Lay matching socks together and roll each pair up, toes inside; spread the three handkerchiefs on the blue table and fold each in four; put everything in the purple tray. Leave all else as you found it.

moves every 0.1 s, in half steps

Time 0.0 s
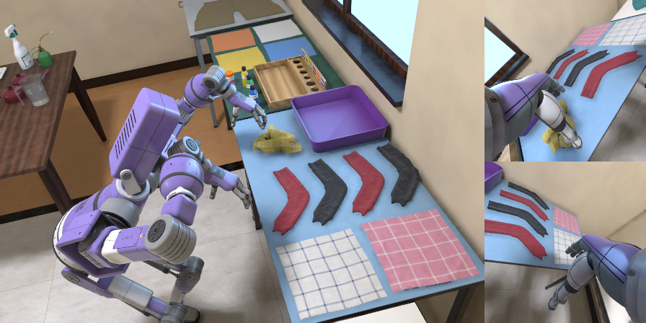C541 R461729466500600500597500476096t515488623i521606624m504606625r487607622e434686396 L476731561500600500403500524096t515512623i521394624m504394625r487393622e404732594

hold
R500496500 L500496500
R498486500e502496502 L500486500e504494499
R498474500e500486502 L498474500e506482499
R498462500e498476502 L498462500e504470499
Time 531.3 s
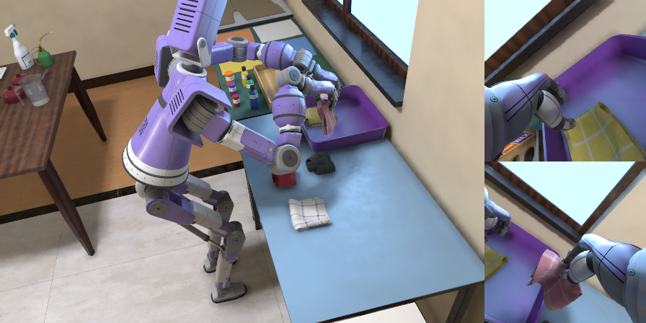C541 R552725572525597505595475520000t516542623i521555627m504552624r487547622e505728503 L564756633505600501401505486039t515480625i521426625m504426626r487425622e468699657

R466500512497500509500 L493476507500512500500
R466500512497500509500 L493474507500512500500
R466500512499500508500 L492476510500510500500
R468500514499502508500 L490476510500510500500
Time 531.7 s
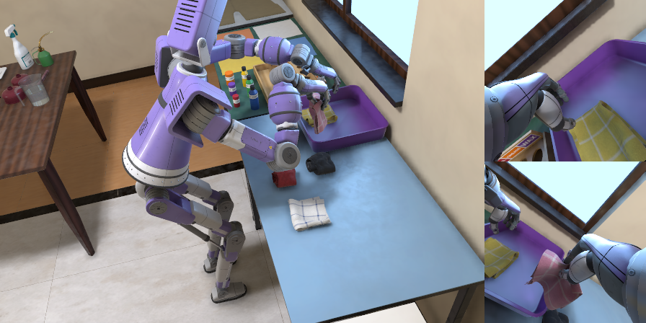C541 R545725574519598504596480520000t516542623i521555627m504552624r487547622e505729508 L562751635505600501400505493039t515480625i521426625m504426626r487425622e466697659

R468500514497502509500 L489478508500510500500
R468498516497500509500e511488516 L490476510500512500500
R468498516498498511500e544446482 L490478510500512500500
R468502512498500513500e554426470 L488476510500512502500
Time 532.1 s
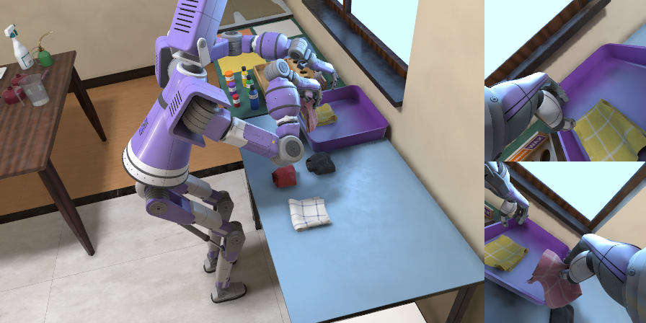C541 R538725578513599503597487521000t516542623i521555627m504552624r487547622e508725510 L560746637506600500400506502039t515480625i521426625m504426626r487425622e463695662

R469506510498502513500e545430478 L484476511500514502500
R466510514498500513500e531446492 L480474514500514502500
R466512514496500513500e522458500 L478476516500514502500
R466514514497500515500e516470507 L478476514500516502500
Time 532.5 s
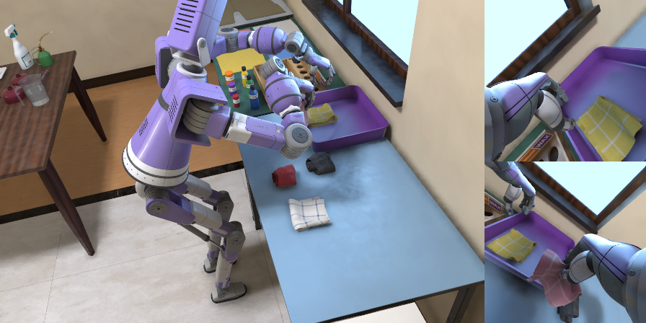C541 R530727580505600500598496520000t516542623i521555627m504552624r487547622e516713507 L556741639504600500401504512039t515480625i521426625m504426626r487425622e459692665

R472516513499500514500e508484511 L482480511498516500500
R476520512498500513500e502494512 L486484511498514500500
R482520511498500513500e501498508 L491488508500512500500
R487524508498500513500e500498502 L494494503500508502500
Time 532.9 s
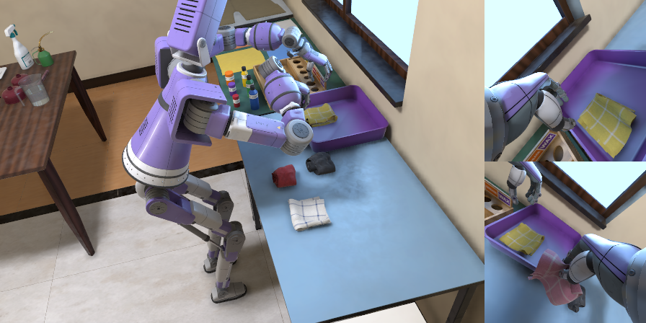C541 R525731582496600499598504520000t516542623i521555627m504552624r487547622e517711509 L553738641504600499402504521039t515480625i521426625m504426626r487425622e456690667

R493530505498500511500e503494495 L498500500500504502500
R497534505499500508500e504488489 L500500500500502500500
R499538504499500508500e506488487 L500502500
R499538504499500508500e506488489
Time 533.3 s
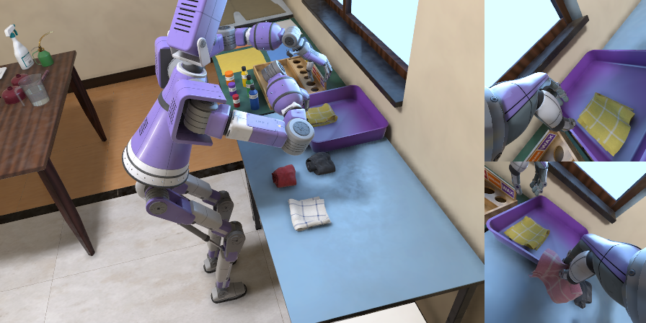C541 R524738583490599498597511520000t516542623i521555627m504552624r487547622e518709508 L553738641504600499403504523039t515480625i521426625m504426626r487425622e456690668

R500538502497500509500e506488489
R503534504497500509500e503494493
R509526505499500508500
R518524507499500508500
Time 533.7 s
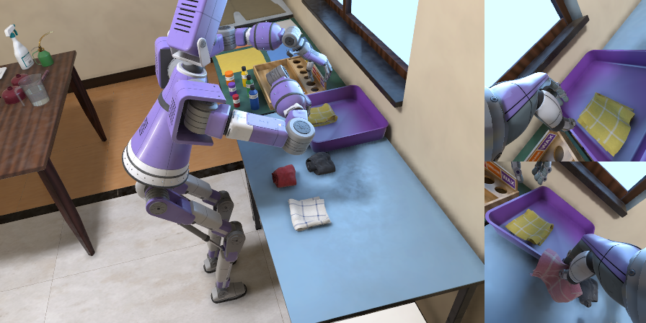C541 R524745584484599496597517520000t516542623i521555627m504552624r487547622e518708507 L553737641504600499403504523039t515480625i521426625m504426626r487425622e456690668

R530520507499500508500
R538518506499500508500
R540516505497500509500
R538516506497500509500
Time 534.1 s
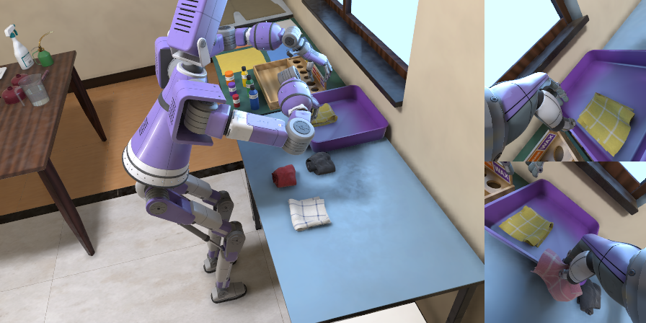C541 R531749585477597495595523519000t516542623i521555627m504552624r487547622e518708508 L553738641504600499403504523039t515480625i521426625m504426626r487425622e456690668

R536514508499498508500
R536512508499500506500
R534512508499500506500
R534512506499500508500
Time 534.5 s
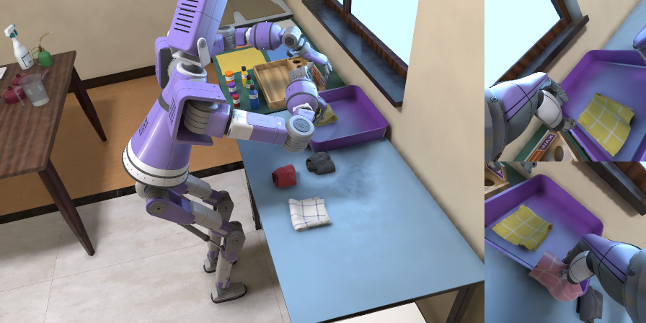C541 R539752587471595494593530520000t516542623i521555627m504552624r487547622e518708510 L553738641504600499403504523039t515480625i521426625m504426626r487425622e456690668

R536512506499500506500
R536512506499500504500
R534514508499500504500
R534514506
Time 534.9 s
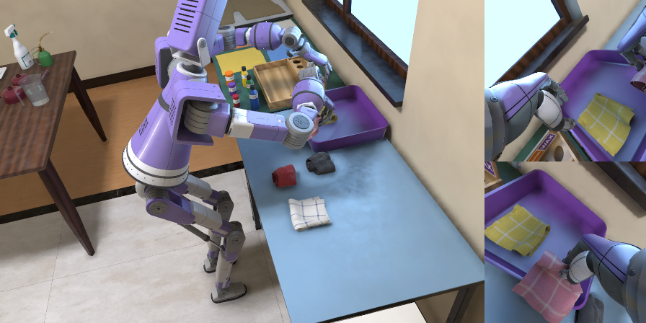C541 R546754588467594493592534519000t516542623i521555627m504552624r487547622e518707514 L553738641504600499403504523039t515480625i521426625m504426626r487425622e456690668

R532512507
R529512505
R523508504500500500500
R515506503
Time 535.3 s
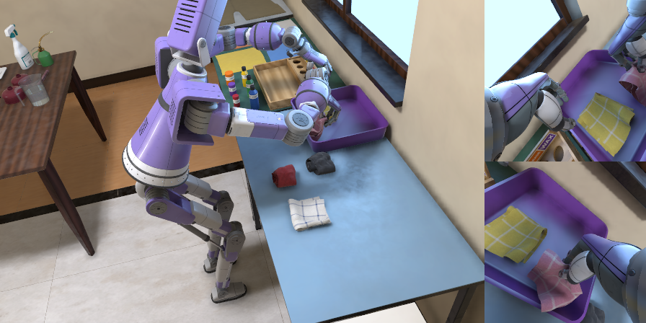C541 R551757589466594493592534519000t516542623i521555627m504552624r487547622e518707517 L553738641504600499403504523039t515480625i521426625m504426626r487425622e456690668

R507502503
hold
hold
hold
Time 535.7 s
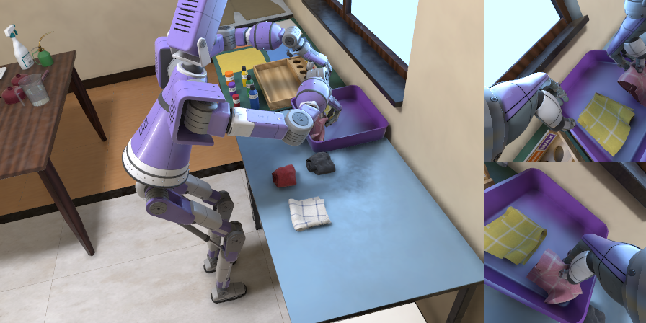C541 R552757590467594493592534519000t516542623i521555627m504552624r487547622e518707518 L553738641504600499403504523039t515480625i521426625m504426626r487425622e456690668

hold
hold
hold
hold
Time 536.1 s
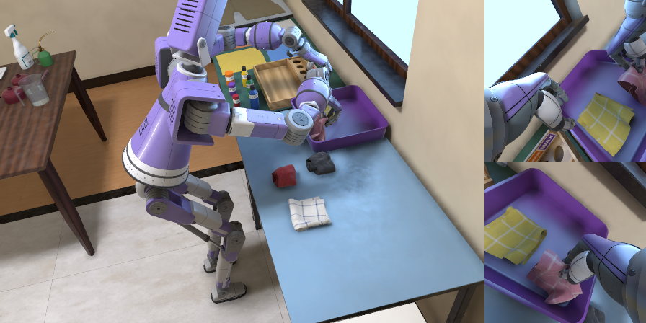C541 R552757590467594493592534519000t516542623i521555627m504552624r487547622e518707518 L553738641504600499403504523039t515480625i521426625m504426626r487425622e456690668

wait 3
R504502499
R506506501
R513512502
R517518503502500498500
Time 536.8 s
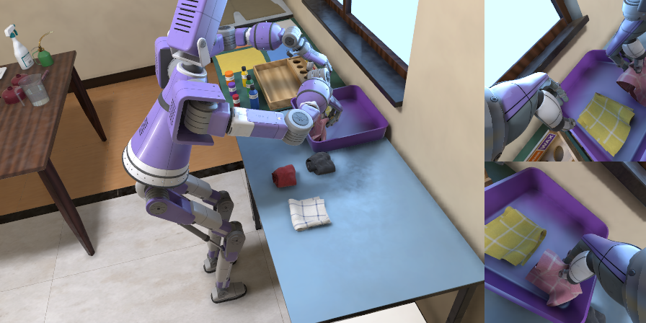C541 R553758590467594493592534519000t516542623i521555627m504552624r487547622e518707518 L553738641504600499403504523039t515480625i521426625m504426626r487425622e456690668

R521520504
R523520504
R523518506502500498500
R523518504
